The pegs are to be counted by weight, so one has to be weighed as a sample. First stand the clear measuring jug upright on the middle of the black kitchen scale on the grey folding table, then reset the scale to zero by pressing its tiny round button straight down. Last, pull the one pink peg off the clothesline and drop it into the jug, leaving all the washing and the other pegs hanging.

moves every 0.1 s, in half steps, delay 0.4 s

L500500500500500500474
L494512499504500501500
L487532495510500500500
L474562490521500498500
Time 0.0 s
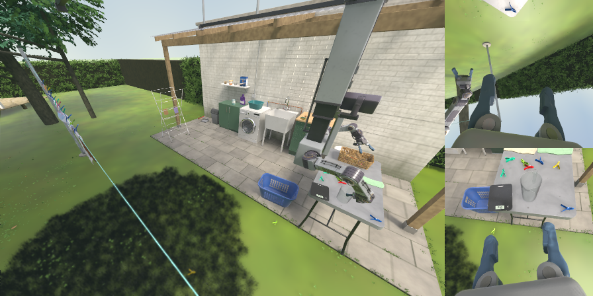C532 R750730439536570562592486462072e685648409 L820684521518560422590458488072e772670601

L460590485529500498500
L451612481535502498500
L445622480539502498500
L443626481541502499500
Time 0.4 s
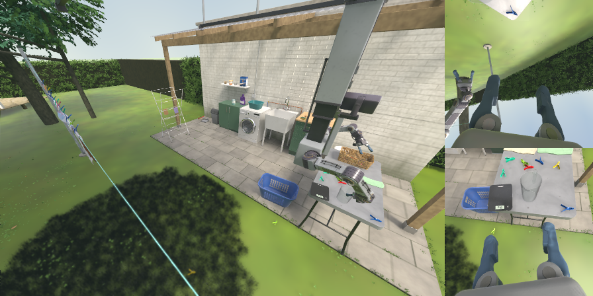C532 R750730439536570562592486462072e685648409 L819687520518563424590458486055e772670601

L443628481543500499500
L443626481541500499500
L443626481541500499500
L443626481541502499500
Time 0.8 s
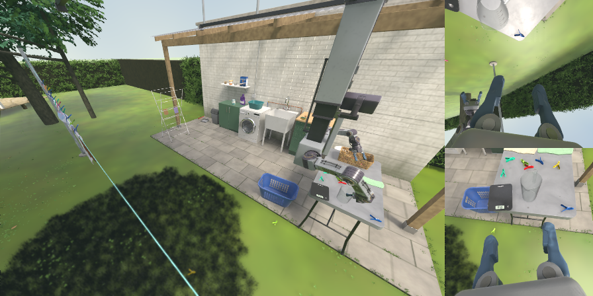C532 R750730439536570562592486462072e685648409 L811706517518577439589461477046e773670600

L445626482541502499500
L447626482539502498500e574500361
L449628482539500498500e561526348
L459624483533500499500e542542358
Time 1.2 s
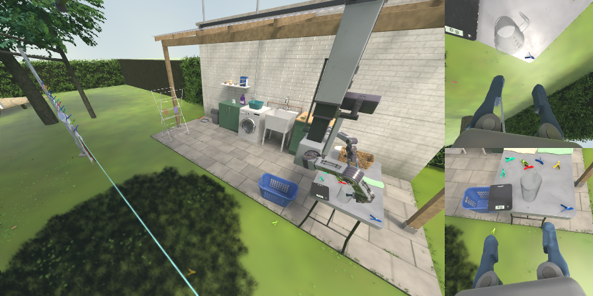C532 R750730439536570562592486462072e685648409 L800731513518591463589468467046e785664588

L473616484525500499500
L489598487515502499500
L500576492
L505550495
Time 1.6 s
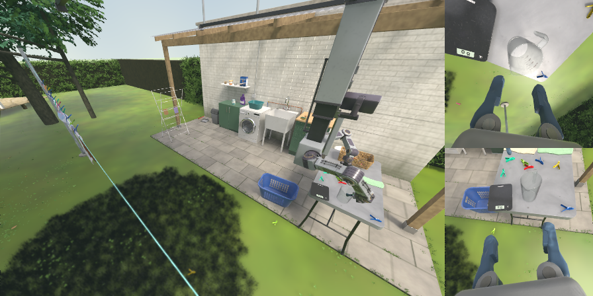C532 R750730439536570562592486462072e685648409 L793751510519597482589475461046e794665569

L504524499500500500500
hold
hold
L502502500
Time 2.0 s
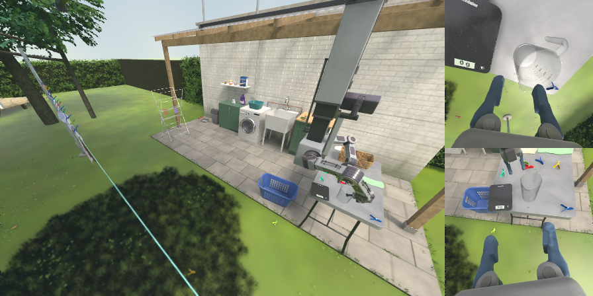C532 R750730439536570562592486462072e685648409 L790767508519598491588479458046e797673552

L504518499
L507536495
L508554493
L510564492
L510568494
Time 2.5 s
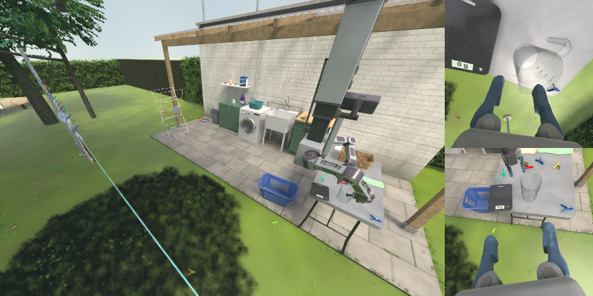C532 R750730439536570562592486462072e685648409 L791770508519598491588479458046e797675551

L510566494500500500460
L508556493500500500460
L507542495498500500460
L505526497498500500460
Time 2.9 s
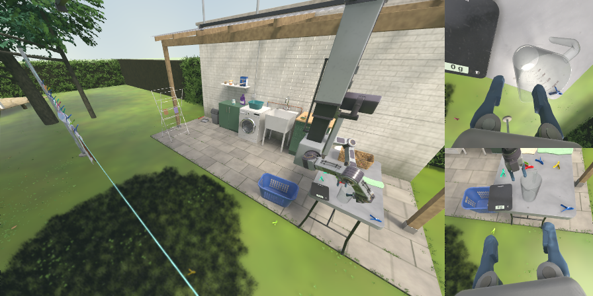C532 R750730439536570562592486462072e685648409 L792779507519598491588479458046e796681547

L502512500500500500465
L500502498500500500500
L500500500
hold
